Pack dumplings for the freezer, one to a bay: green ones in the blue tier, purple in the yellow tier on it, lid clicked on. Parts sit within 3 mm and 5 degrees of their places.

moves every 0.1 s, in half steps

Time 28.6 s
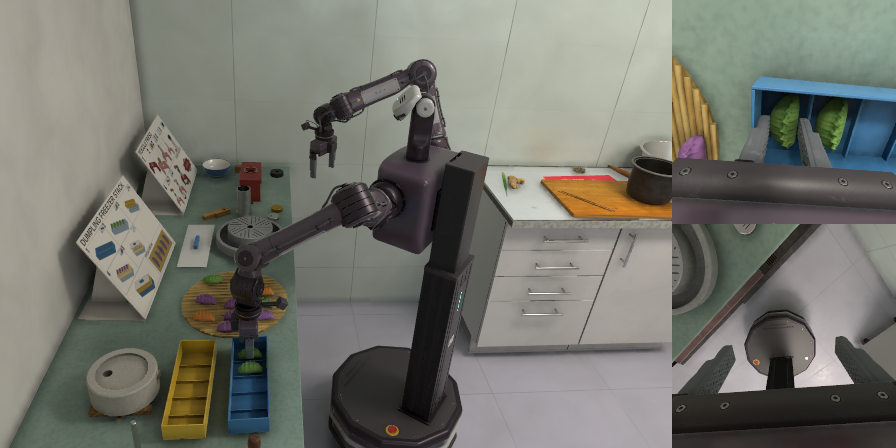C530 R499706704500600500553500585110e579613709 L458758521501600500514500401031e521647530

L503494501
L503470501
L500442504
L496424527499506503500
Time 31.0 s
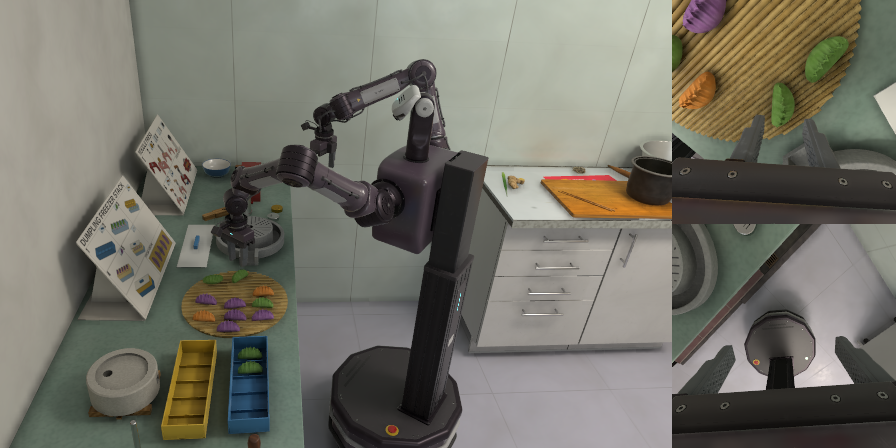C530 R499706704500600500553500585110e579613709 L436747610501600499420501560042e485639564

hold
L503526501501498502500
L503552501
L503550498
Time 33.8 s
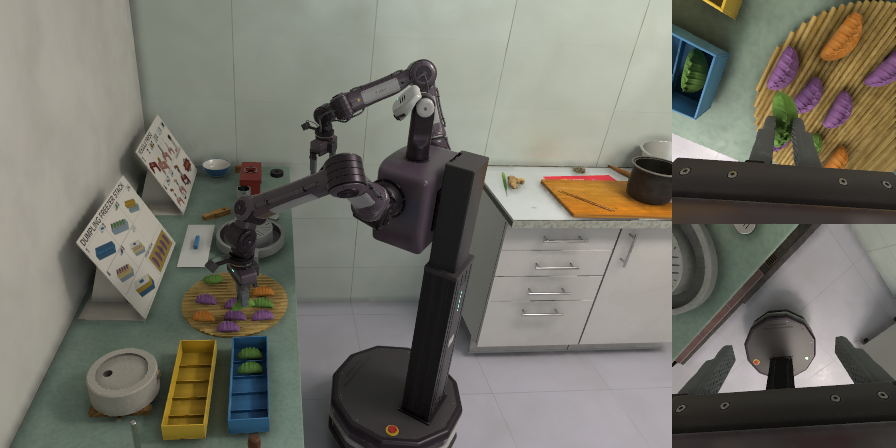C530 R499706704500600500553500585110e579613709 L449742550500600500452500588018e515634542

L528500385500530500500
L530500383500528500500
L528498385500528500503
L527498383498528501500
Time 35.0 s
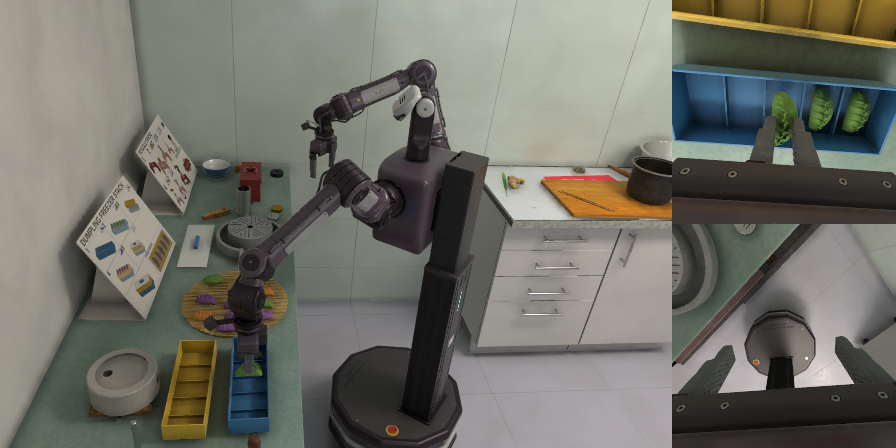C530 R499706704500600500553500585110e579613709 L461746495500600501487499599017e516637539

hold
L503498501500500500503
hold
hold
hold
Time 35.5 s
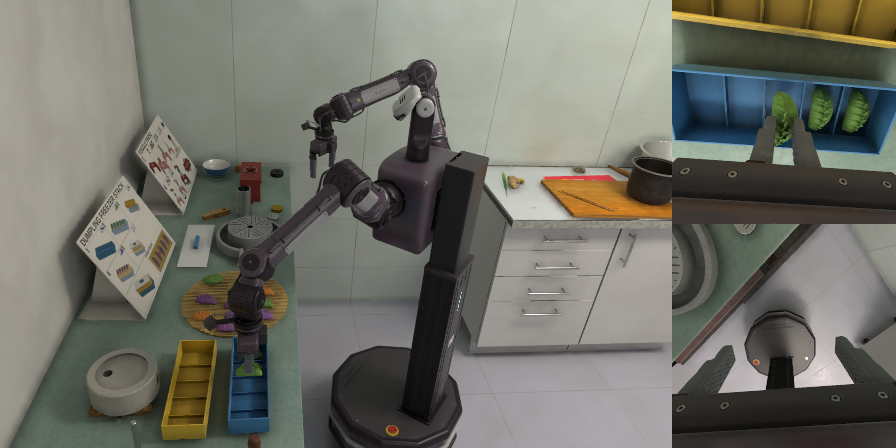C530 R499706704500600500553500585110e579613709 L461746495500600501487499599017e516637539

L504528502498496501500
L504554502497496499497
L504552502500498500500
L502532499
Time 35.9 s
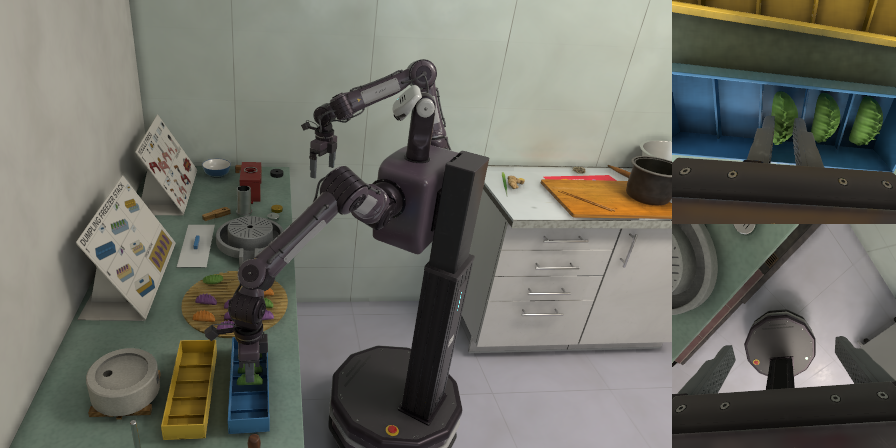C530 R499706704500600500553500585110e579613709 L462755495500600500485500599020e514641536

L503518501500500500496
L504510502500500500513
hold
L503500501
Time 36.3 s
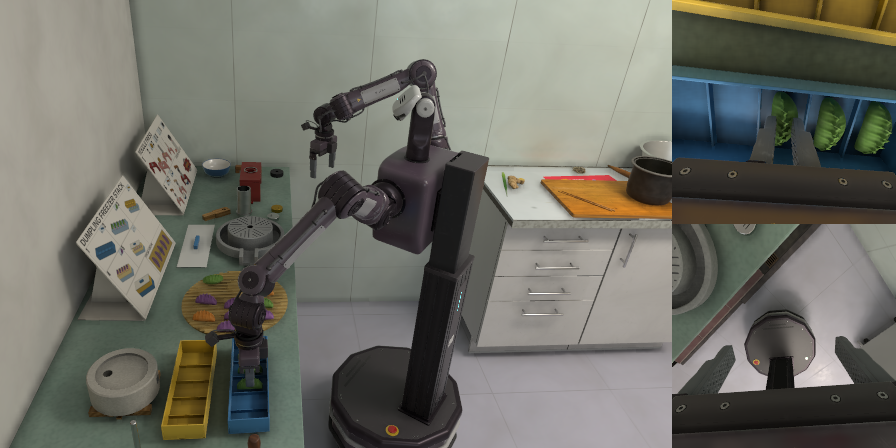C530 R499706704500600500553500585110e579613709 L462758495500600500484500599016e514643536

hold
hold
hold
L503494501
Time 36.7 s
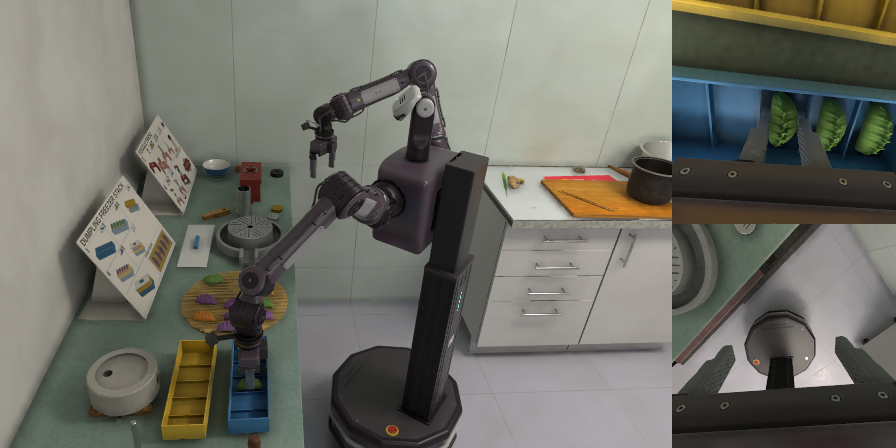C530 R499706704500600500553500585110e579613709 L462758495500600500484500599030e513643535

L501470502
L502446506
L502432532
L503436564500502500512
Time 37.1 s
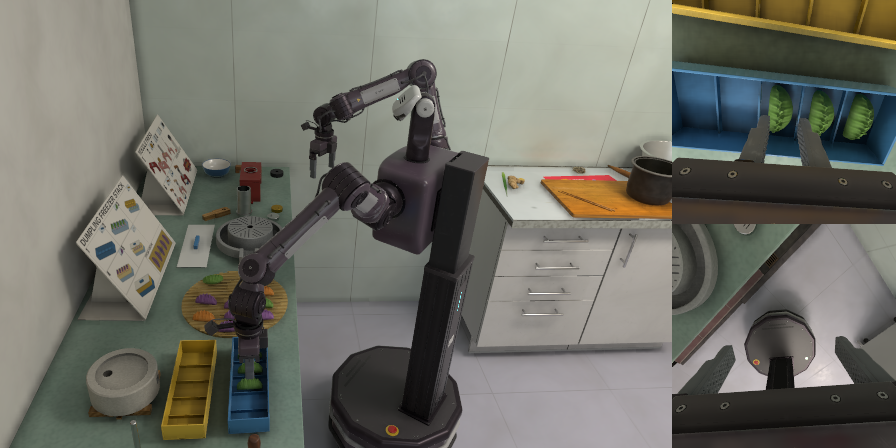C530 R499706704500600500553500585110e579613709 L461749498500600500485500599030e516637539

L501456594500504500500
L500478614500504500500
L499492621500506500500e521482510
L501498620502506499500e526508485
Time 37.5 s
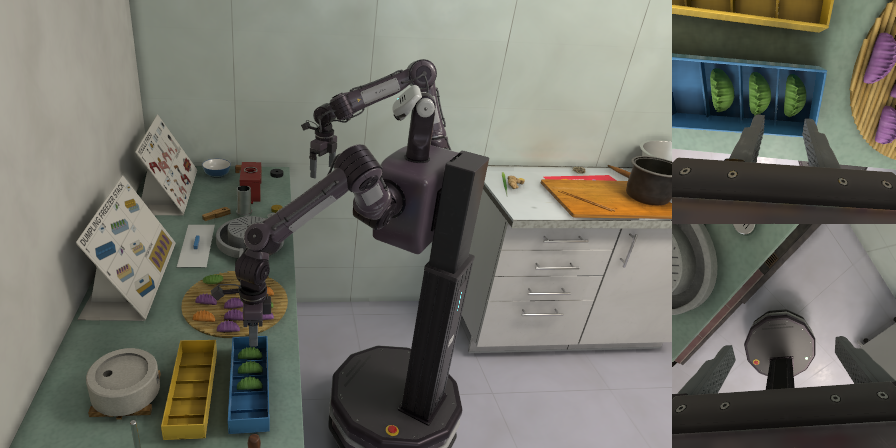C530 R499706704500600500553500585110e579613709 L461743521500600499488501599042e523629544

L501500620502506499500e527534461
L499500621500508500500e511534465
L498498620500508500500e488520484
L499500621500506500500
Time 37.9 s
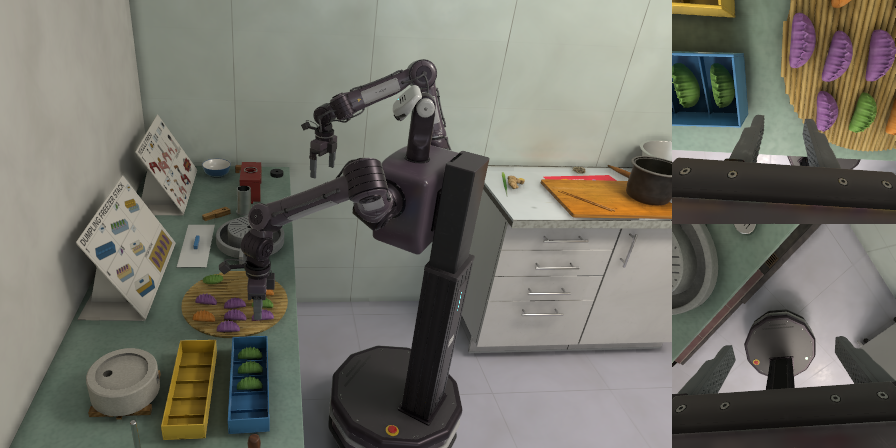C530 R499706704500600500553500585110e579613709 L460743544500600500493500600042e526635538

L500504619502506499500
L500506612502506499500
L501512590
L502516563
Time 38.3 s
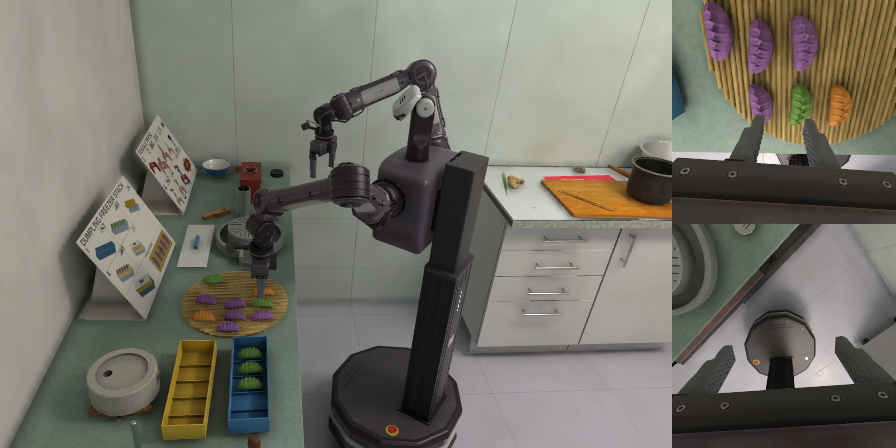C530 R499706704500600500553500585110e579613709 L460745571500600500497500600042e517639537

L503510534
hold
L503498501501500502500
hold
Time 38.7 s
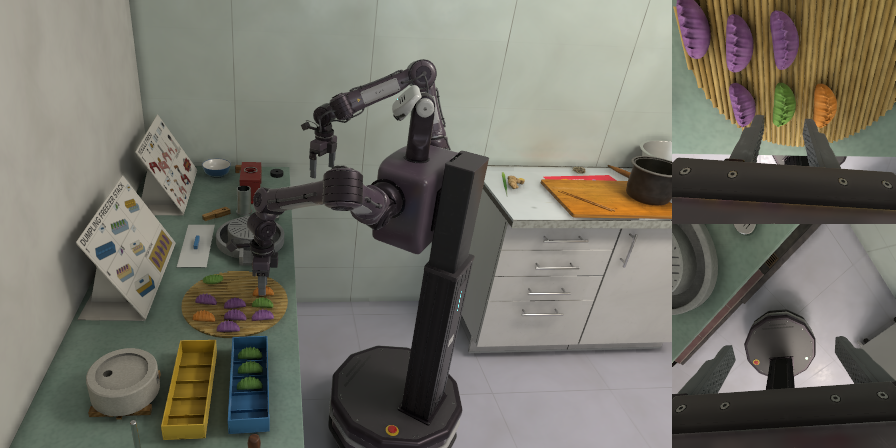C530 R499706704500600500553500585110e579613709 L460746575500600500497500600042e514640537

L503498501
L503502501
L501528502
L502552503
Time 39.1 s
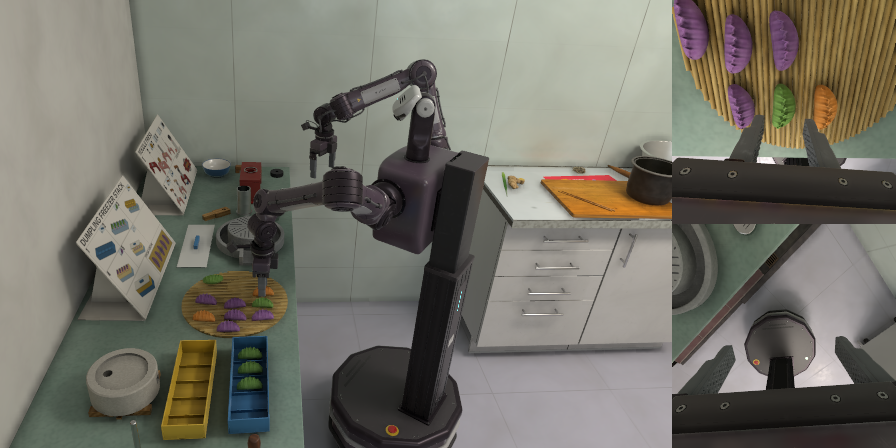C530 R499706704500600500553500585110e579613709 L460747576500600500497500600042e513642537

L504550502
L503532501
L504518500
L503510501500500500477
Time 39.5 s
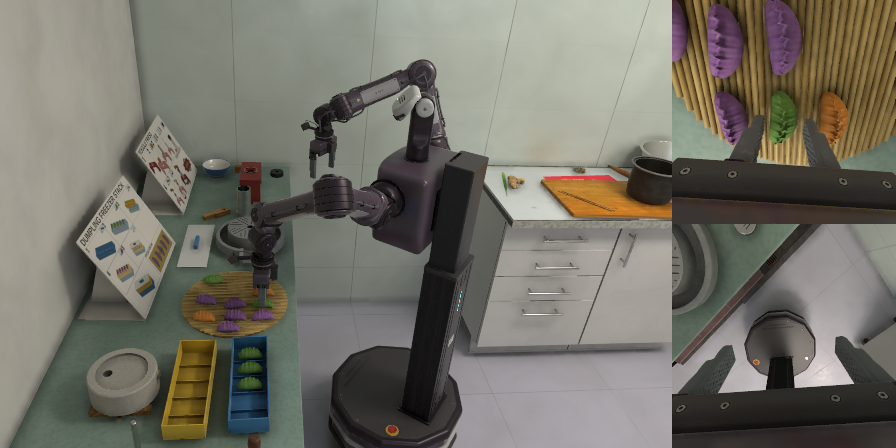C530 R499706704500600500553500585110e579613709 L460757576500600500497500600042e508646536

L503504501
hold
hold
hold
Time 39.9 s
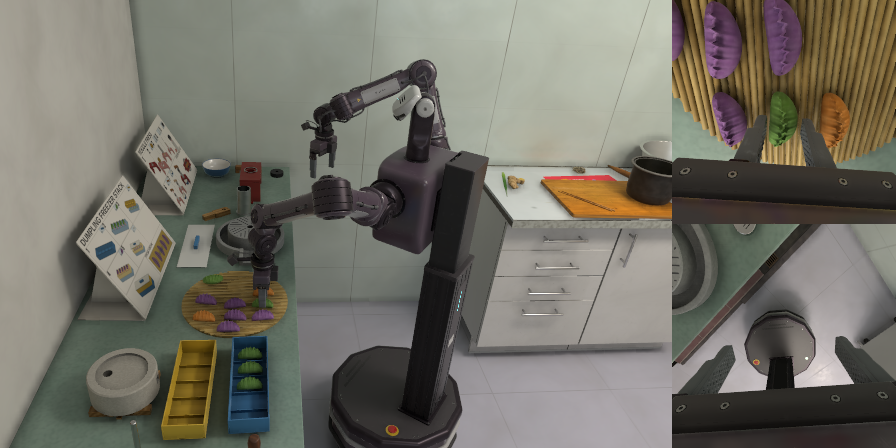C530 R499706704500600500553500585110e579613709 L460758576500600500497500600037e508646536

hold
L503494501
L503470501
L502444496
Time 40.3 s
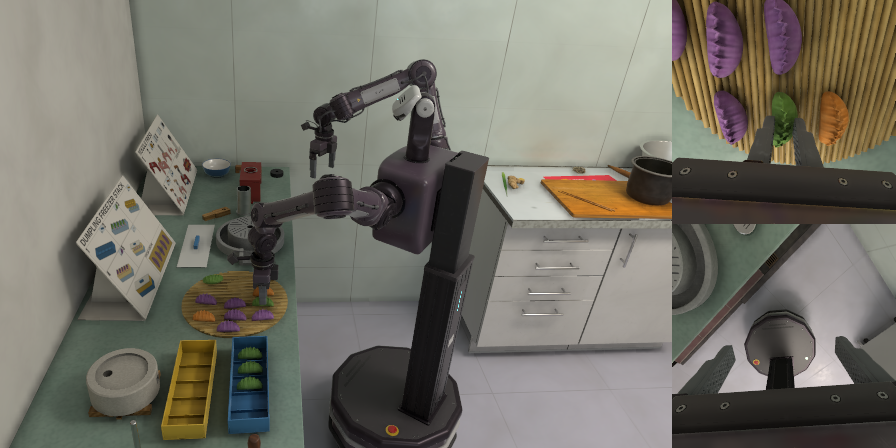C530 R499706704500600500553500585110e579613709 L460756576500600500497500600020e509645536

L502430470
L506434439
L506454409500498500500
L506476387500496500500
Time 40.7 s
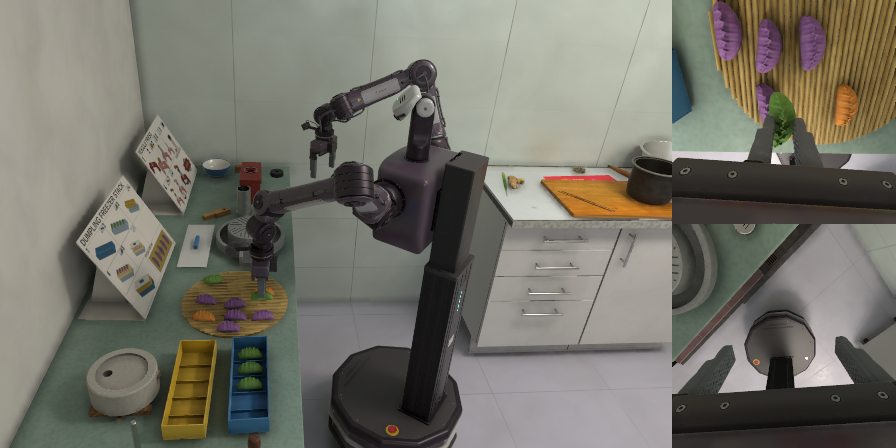C530 R499706704500600500553500585110e579613709 L460744567500600500497500600020e522637537

L507492377500496500500
L507498377500496500500
L508498379498494501500
L508498379498494501500
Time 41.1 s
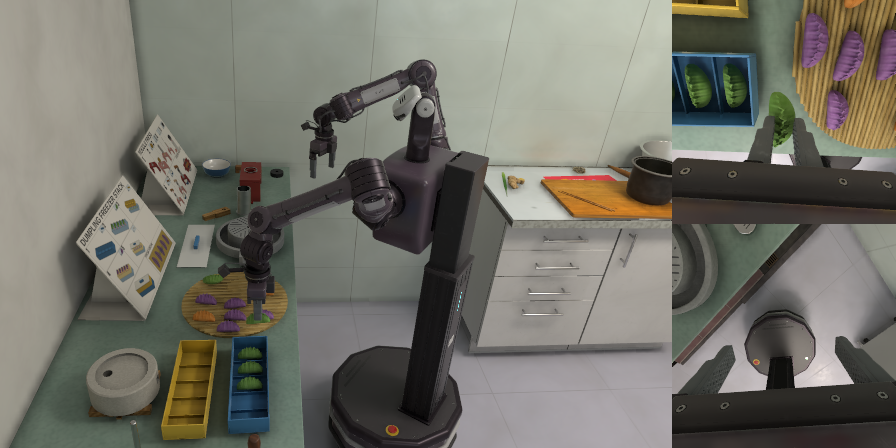C530 R499706704500600500553500585110e579613709 L461742540500600501493499600020e528634538

L507498377498494501500
L507500377
L507500377499496498500
L506502380500494500500
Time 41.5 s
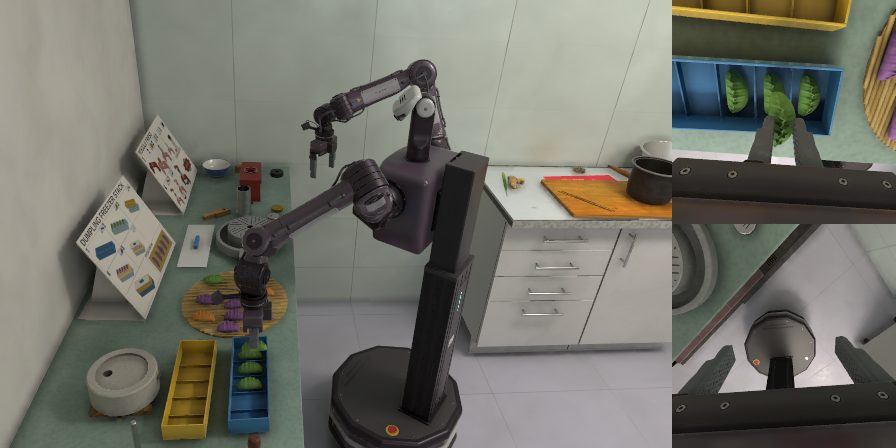C530 R499706704500600500553500585110e579613709 L462742513500600500490500599020e525636537

L507504381
L507506389498498501500
L506512413
L504518440
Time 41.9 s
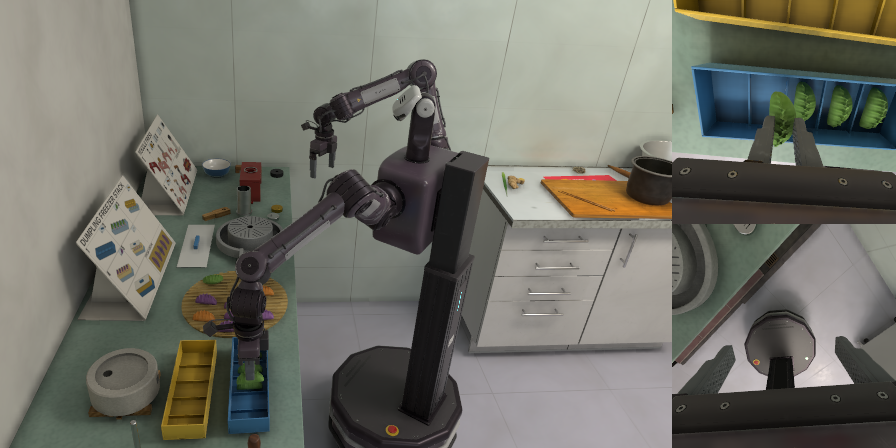C530 R499706704500600500553500585110e579613709 L463745486500600501487499599020e518642534

L503512472
L503502493
hold
hold
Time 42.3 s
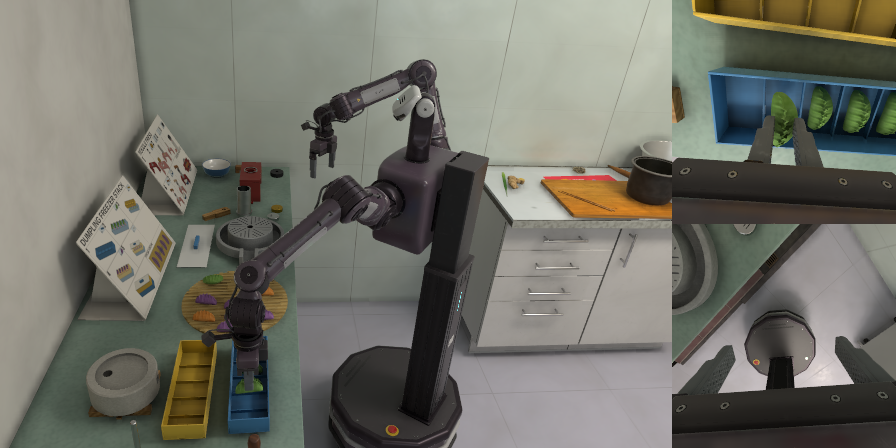C530 R499706704500600500553500585110e579613709 L463746482500600500487500599020e516645533

hold
hold
hold
L503498501
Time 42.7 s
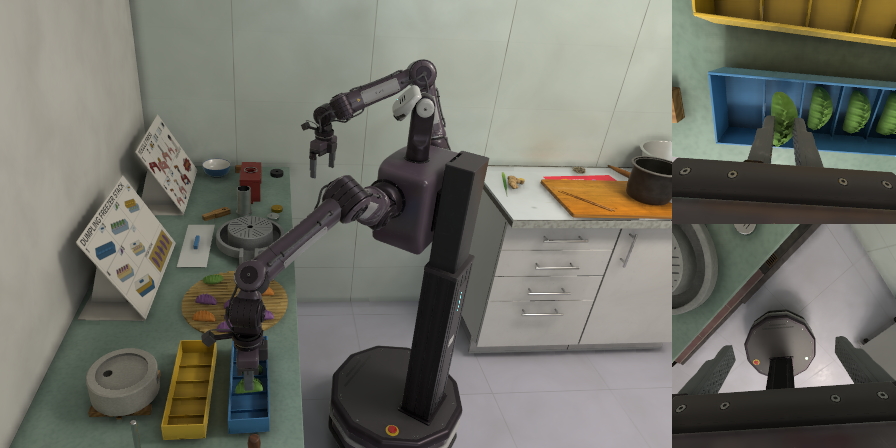C530 R499706704500600500553500585110e579613709 L463746482500600500487500599020e516645533

L503514501
L503542501
L503554501
L503542501
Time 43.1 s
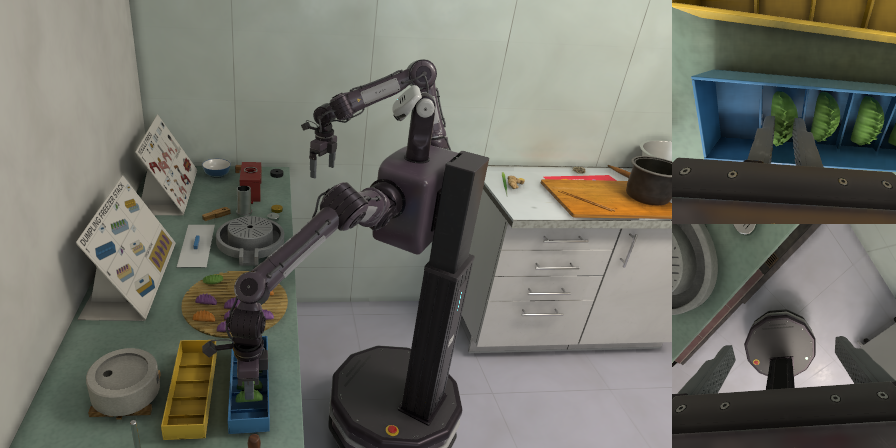C530 R499706704500600500553500585110e579613709 L463755482500600500487500599020e515649532

L503524501
L504514502
L504506502500500500511
hold
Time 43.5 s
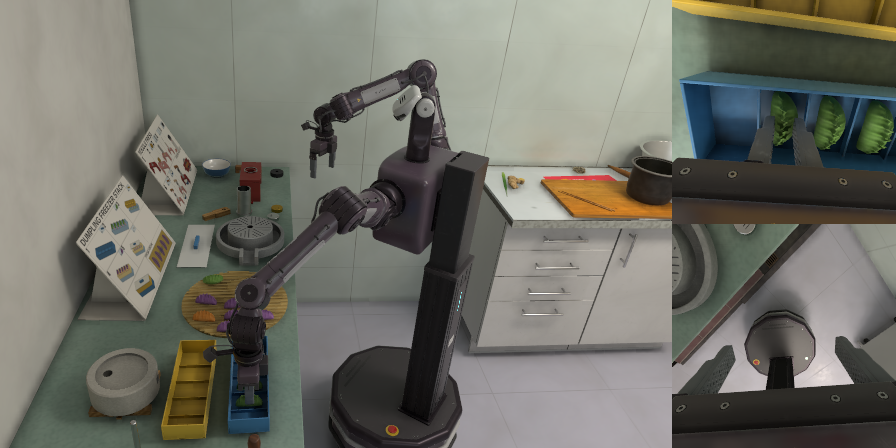C530 R499706704500600500553500585110e579613709 L463758482500600500487500599020e514651531

hold
hold
hold
L503498501
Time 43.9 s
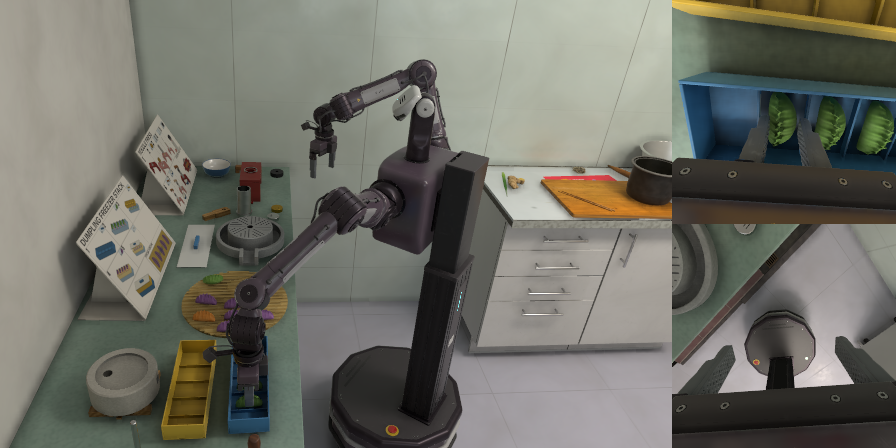C530 R499706704500600500553500585110e579613709 L463758482500600500487500599031e514651531

L503482501
L503454501
L496436519
L483432551
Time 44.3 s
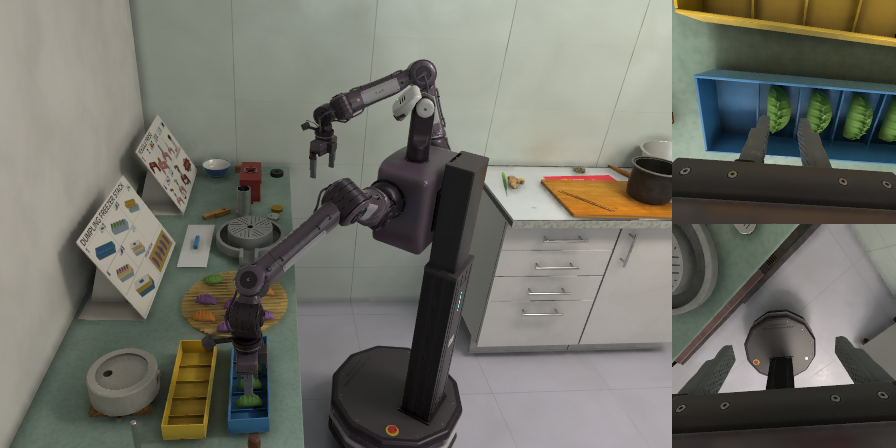C530 R499706704500600500553500585110e579613709 L463750483500600500487500599031e516646533

L470446586500498500512
L461468606500496500500
L456488616500494500500
L455498619500494500500
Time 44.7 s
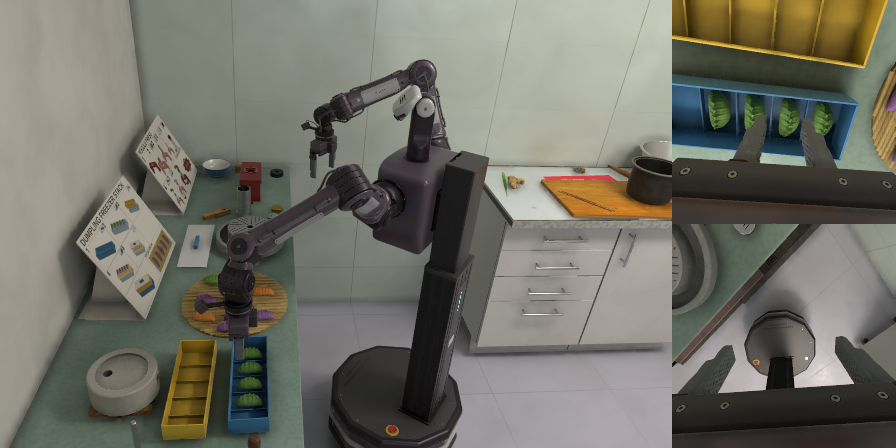C530 R499706704500600500553500585110e579613709 L454743505500600500484500599038e518639537

L456498621500494500500e486506500
L456498621500494500500
L455498619503494501500
L457500618503494501500
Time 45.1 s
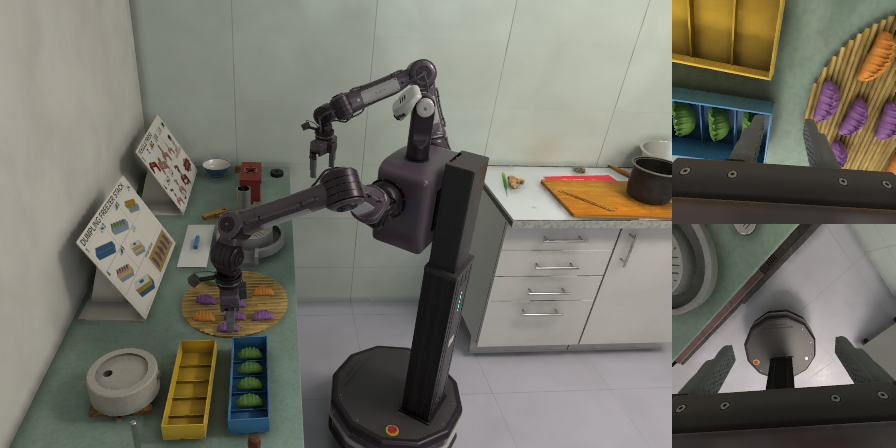C530 R499706704500600500553500585110e579613709 L442743534500600500479500598043e513641537

L456500621500494500500
L456500621500494500500
L456498621501494502500
L455498619501494502500
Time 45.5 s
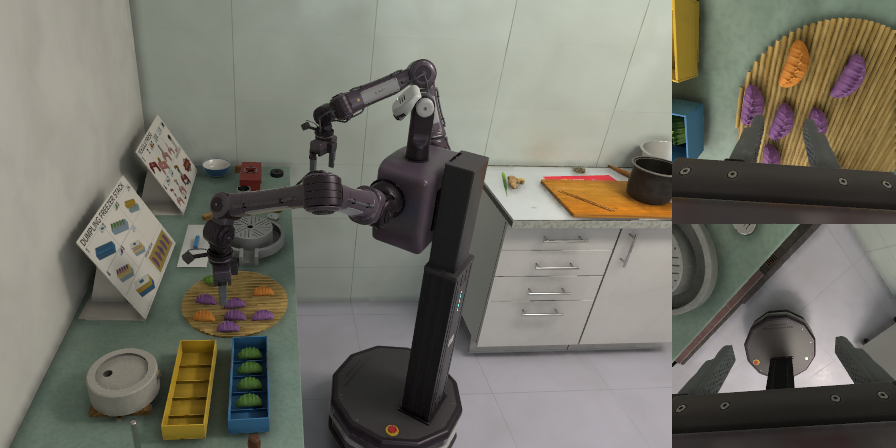C530 R499706704500600500553500585110e579613709 L432743561500600499474501597043e502645540

L455498619500494500500e429508553
L455498619501494502500e431496570
L456498621501496502500
L458500620503496501500
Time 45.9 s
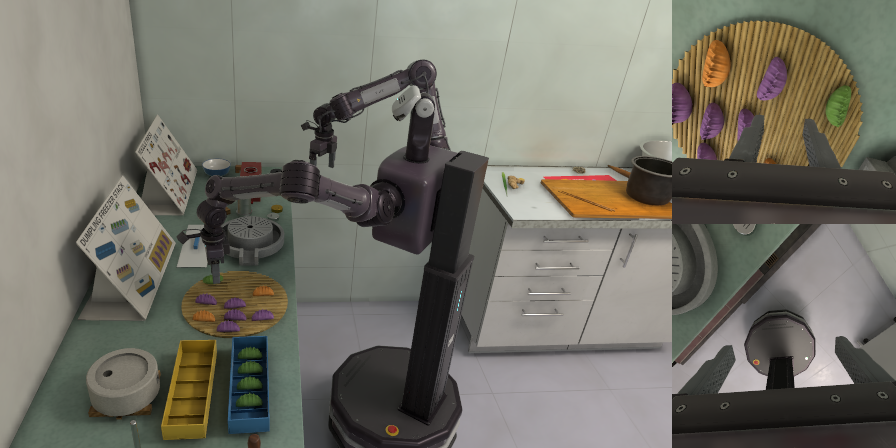C530 R499706704500600500553500585110e579613709 L423743583500600499471501596043e488645554

L463506605
L471514580
L483512551
L495504522
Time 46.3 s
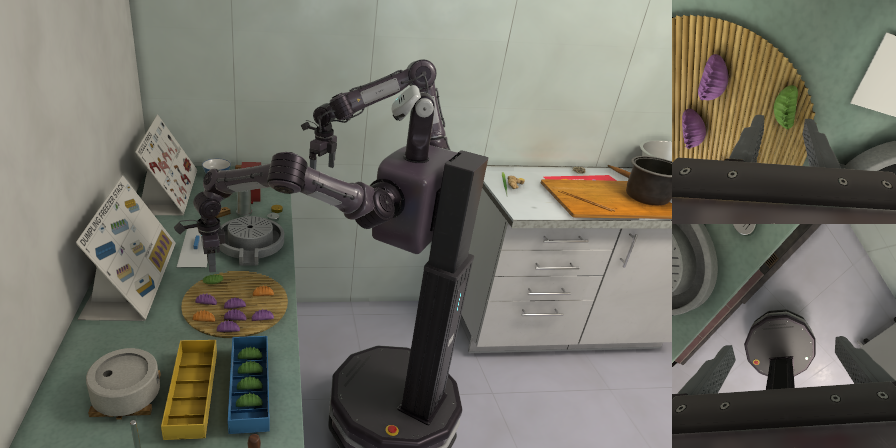C530 R499706704500600500553500585110e579613709 L416746601501600500469500595043e479646568

hold
L502496499
hold
L503514501
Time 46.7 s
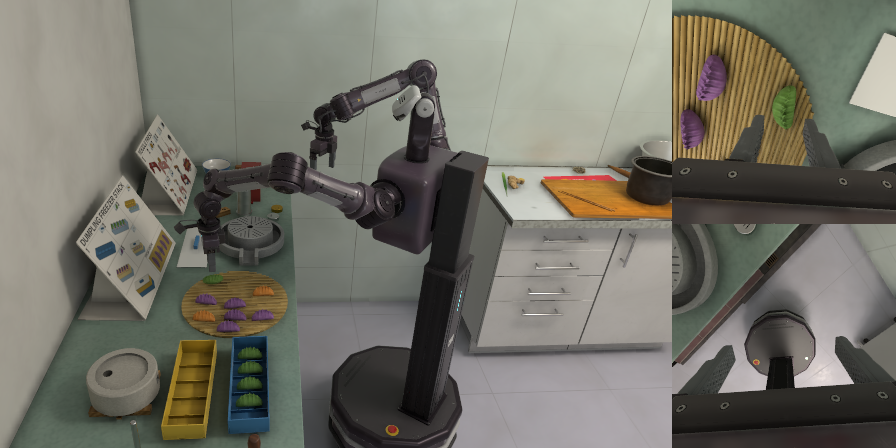C530 R499706704500600500553500585110e579613709 L416747602500600500470500595043e479646568

L506542501
L506552498
L504540500
L503524501
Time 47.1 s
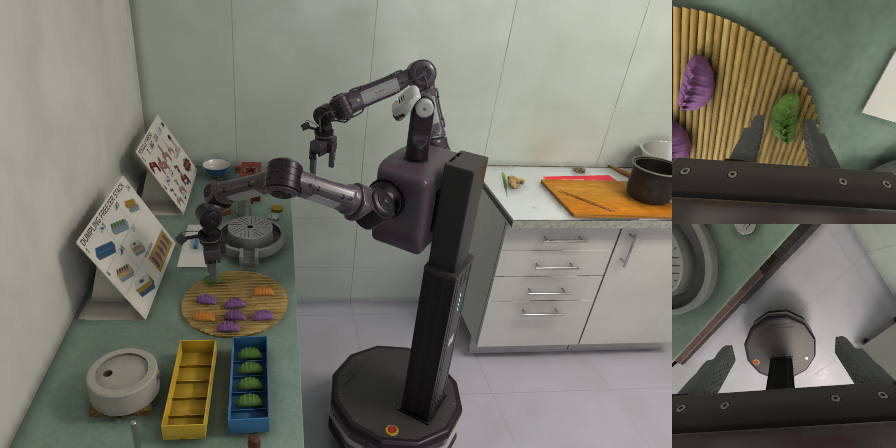C530 R499706704500600500553500585110e579613709 L417757602500600500470500595043e476650568

L504514500
L503506501498500501477
hold
L503498501
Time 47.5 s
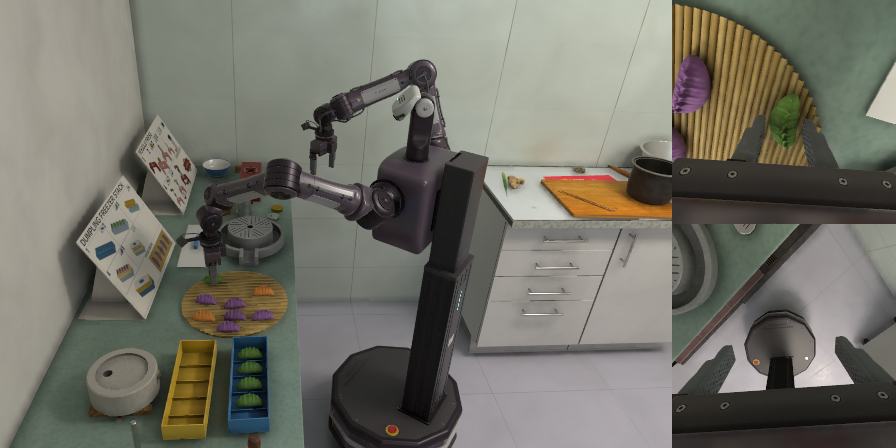C530 R499706704500600500553500585110e579613709 L417758602500600499470501595033e475651569

hold
hold
hold
L503484501
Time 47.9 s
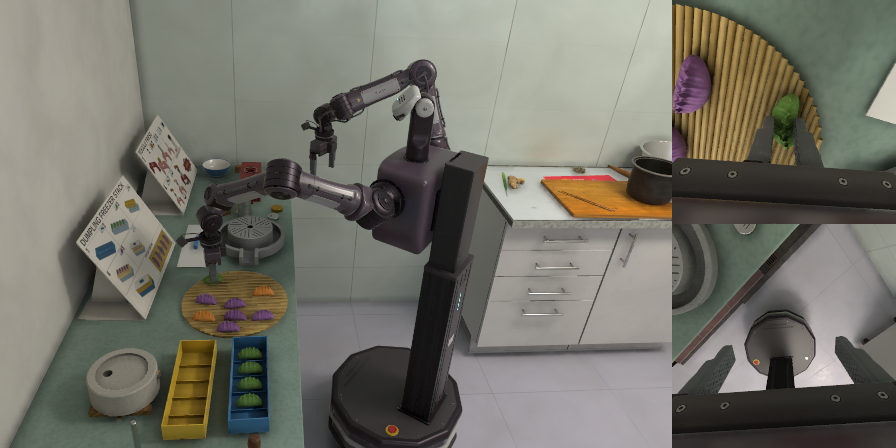C530 R499706704500600500553500585110e579613709 L417758602500600499470501595020e476651569

L503458501
L507436486501498502500
L519426459500494500500
L530438428500482500500
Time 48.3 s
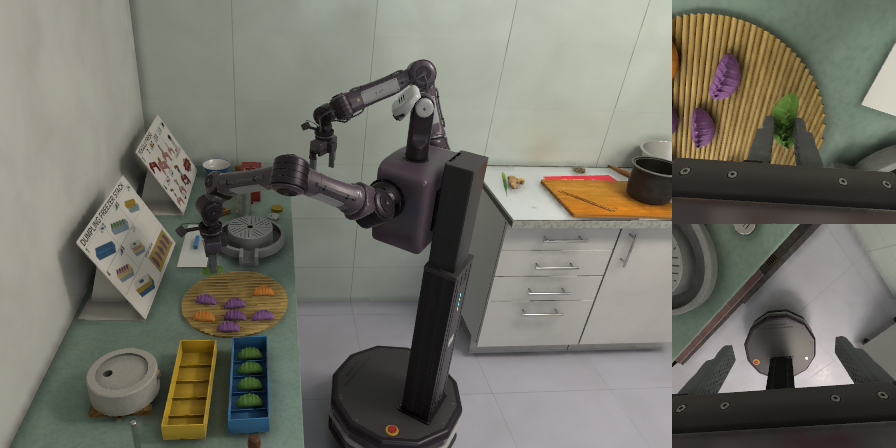C530 R499706704500600500553500585110e579613709 L418747598500600500468500595020e481646564

L537464402500462500500
L542486388500444500500
L542494388500428500500
L543498389499416498500e551516439
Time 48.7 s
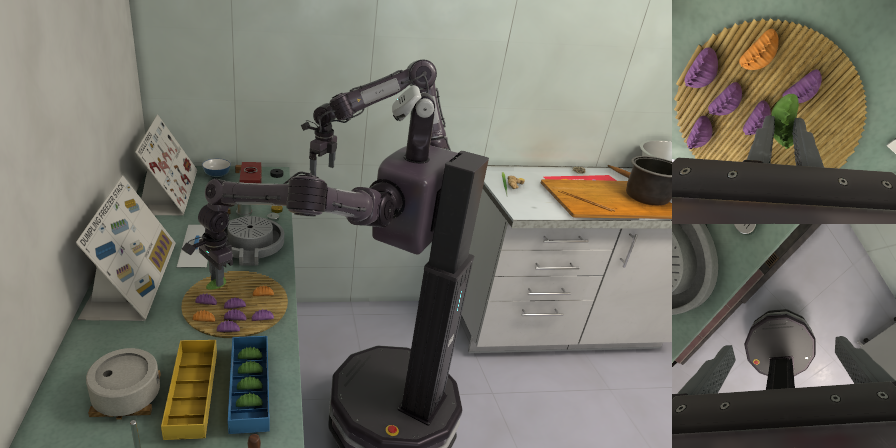C530 R499706704500600500553500585110e579613709 L427742572499600501428499569020e492650545

L544498391499412498500e552494459
L545496393497412499500e553494464
L542498392497412499500e551502465
L541500390500414500500e548502471
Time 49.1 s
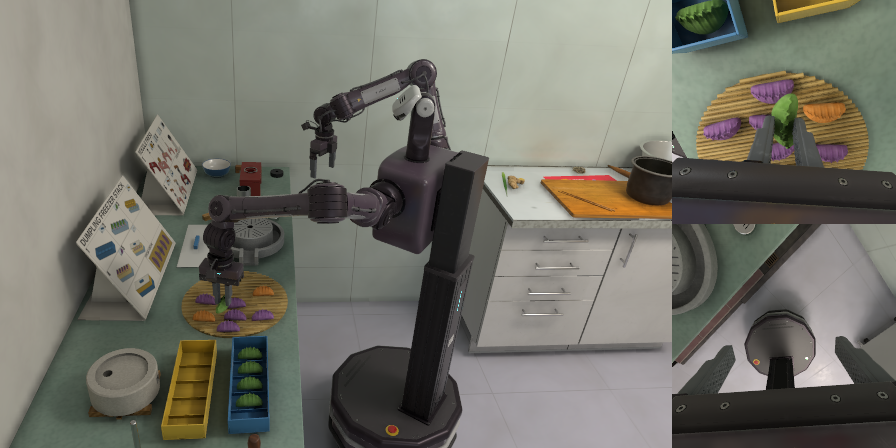C530 R499706704500600500553500585110e579613709 L435742551500600500401500517020e505650536

L543500389500414500500
L543498389497412499500
L542498392497412499500
L544498394500414500500
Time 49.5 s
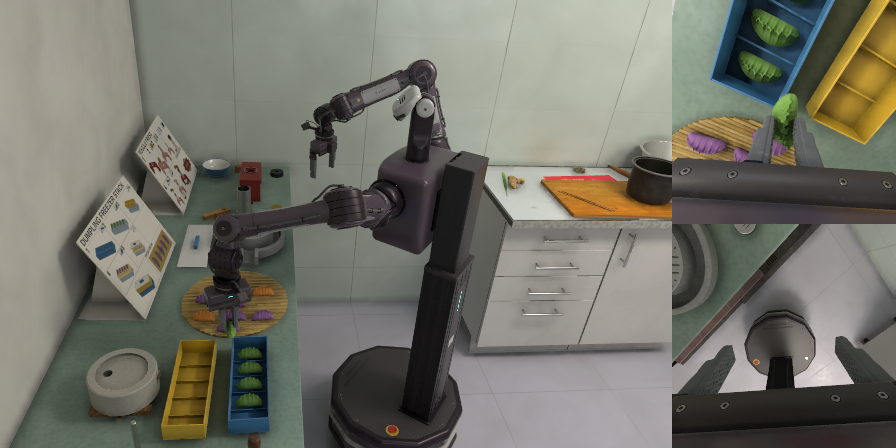C530 R499706704500600500553500585110e579613709 L445742524500600500416500445020e515649531

L542498392500414500500
L541498390499412498500
L542500392499412498500
L542500392498416501500
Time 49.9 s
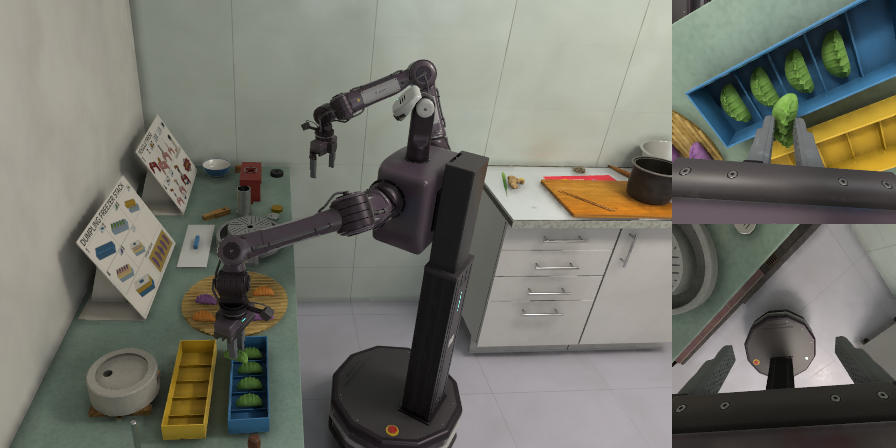C530 R499706704500600500553500585110e579613709 L453743500501600500468501405020e520652528

L542500392498422501500
L544500391500436500500
L542504392500454500500
L536510408499474498500
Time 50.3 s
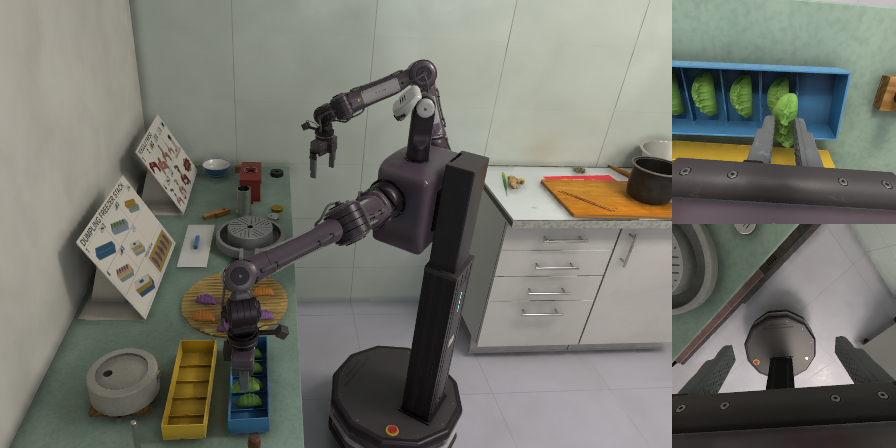C530 R499706704500600500553500585110e579613709 L462744476500600501511501401020e517657527

L527516431497490499500
L516514459498498501500
L509504485498500501500
hold
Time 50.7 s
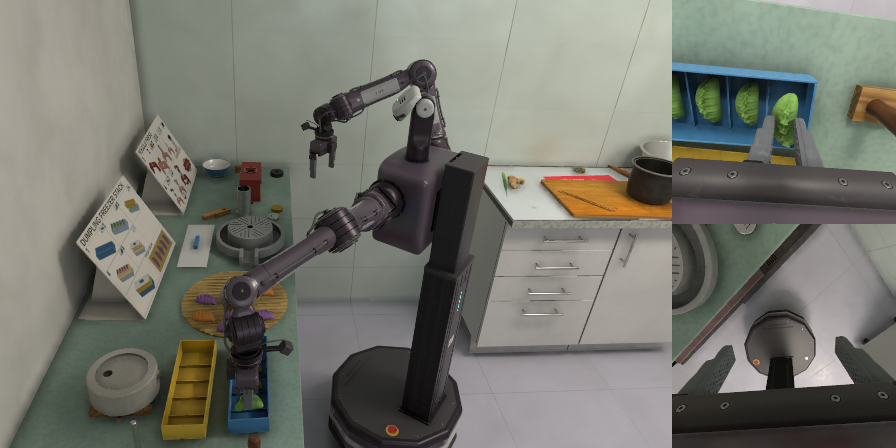C530 R499706704500600500553500585110e579613709 L465746468500600500513500401020e512662527

hold
hold
hold
L503500501
L504500502
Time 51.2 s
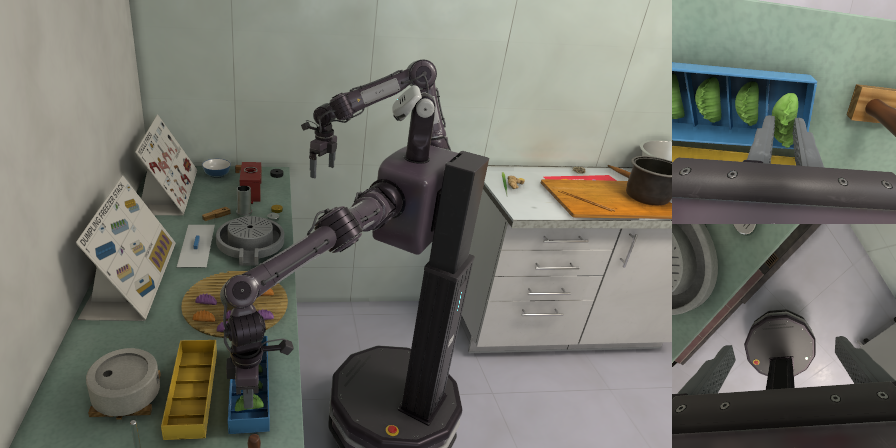C530 R499706704500600500553500585110e579613709 L465746468500600500513500401020e512662527

L504500502
hold
hold
L501526502500504500500
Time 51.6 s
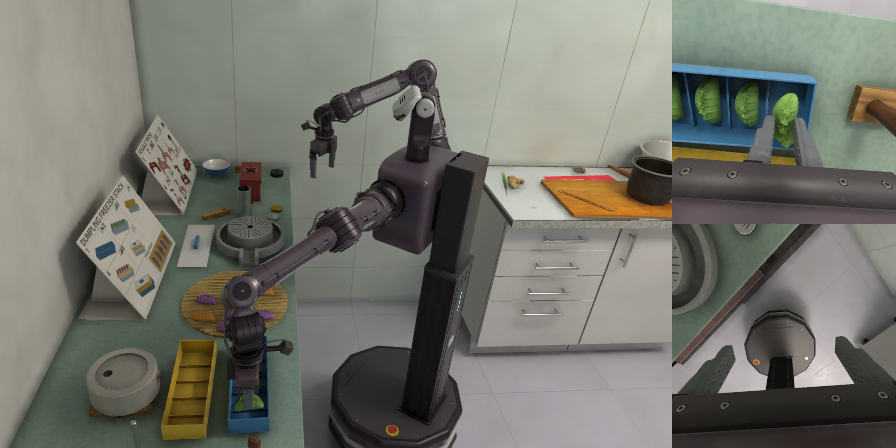C530 R499706704500600500553500585110e579613709 L465747468500600500513500401020e513662527

L501552502500508500500
L499550503501508502500
L501532502
L503518501
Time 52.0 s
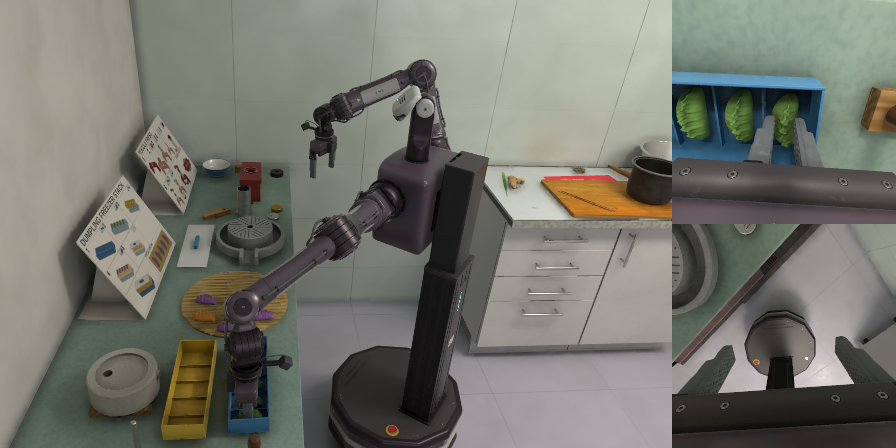C530 R499706704500600500553500585110e579613709 L464757468500600501509501400020e512667526

L504510502500500500511
L504504502
hold
hold
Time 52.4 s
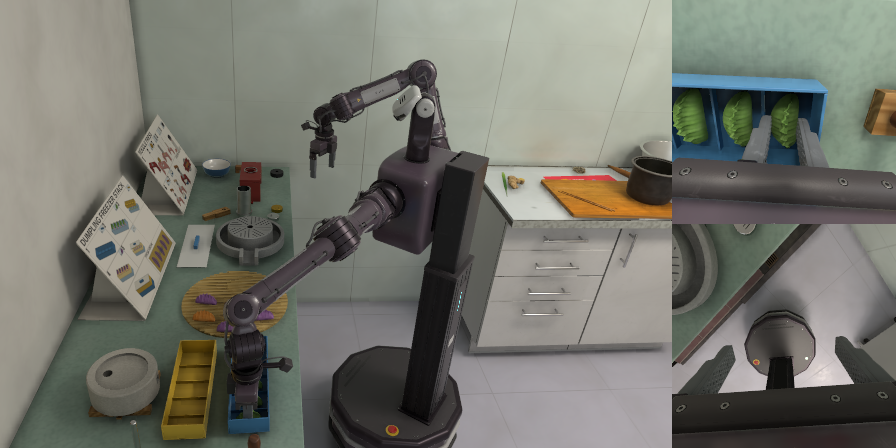C530 R499706704500600500553500585110e579613709 L465758469500600501509501400027e512667526

hold
hold
L503492501
L503470501
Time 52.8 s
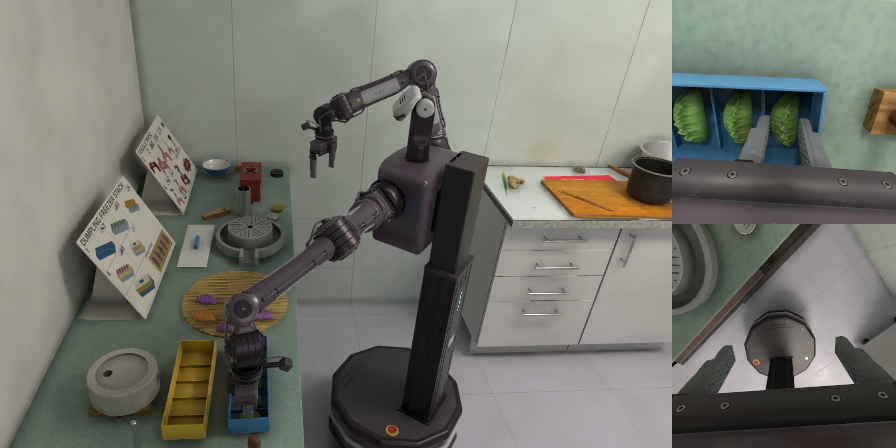C530 R499706704500600500553500585110e579613709 L465757468500600501509501400031e512667526

L502444503498502501500
L495428510498512501500
L483424518500528500491
L472448527500554500500
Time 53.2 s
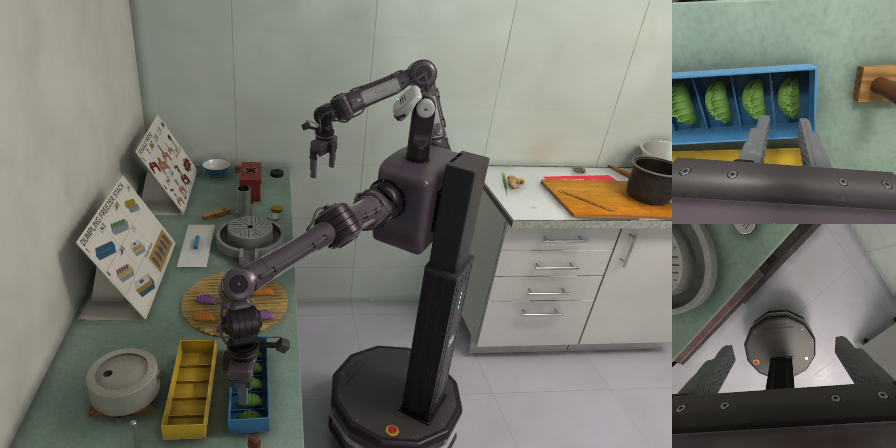C530 R499706704500600500553500585110e579613709 L462742471500600500493500400031e512660528

L462478534500578500500
L459496536502588499500
L459500536500588500500
L461502535501588502500
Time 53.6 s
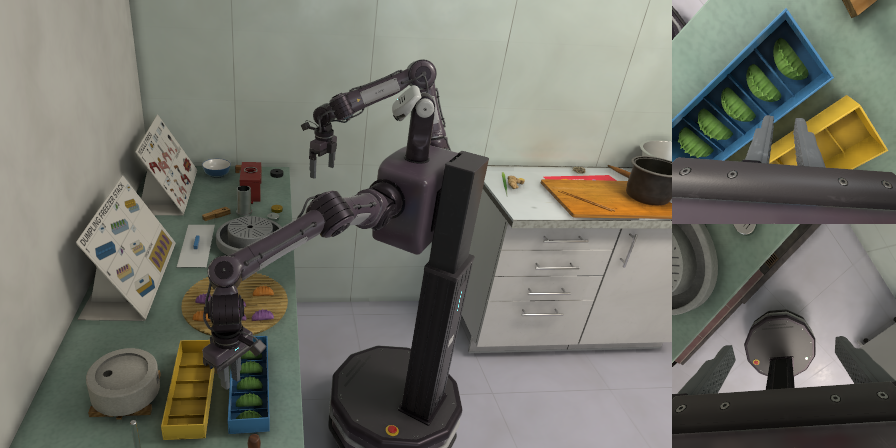C530 R499706704500600500553500585110e579613709 L452742479501600500433500426022e507655532

L461502535501588502500
L460504538500590500500
L458508539498584501500
L459516536501558502500
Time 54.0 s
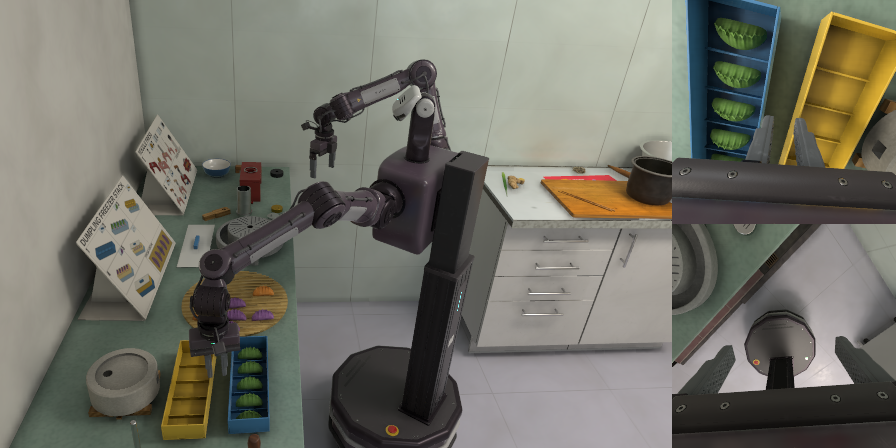C530 R499706704500600500553500585110e579613709 L444743485501600500403501475022e502651537

L463520531501532502500
L479514518
L495504508500504500500
hold
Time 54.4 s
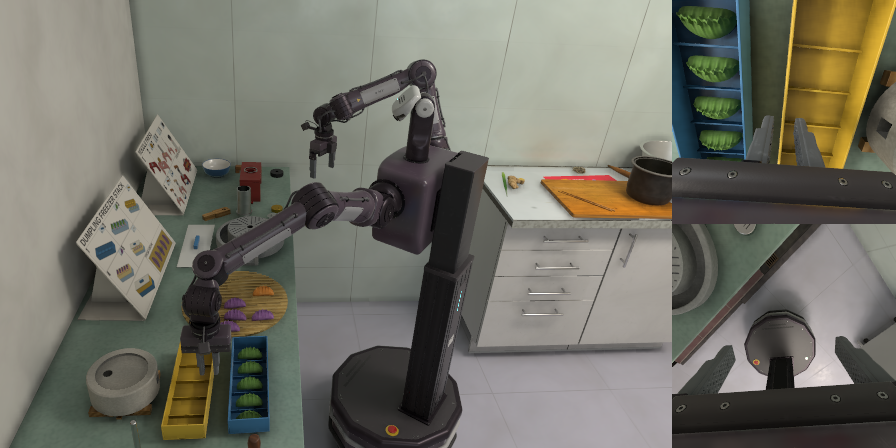C530 R499706704500600500553500585110e579613709 L438746490501600500401501490022e498653539

hold
hold
hold
L504496500
hold
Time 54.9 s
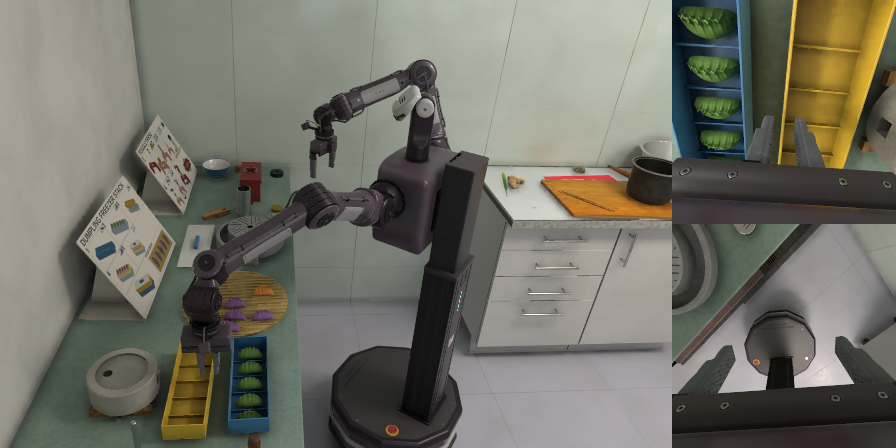C530 R499706704500600500553500585110e579613709 L438746490501600500401501489022e498653539

hold
hold
L504516502499500503500
L503536501
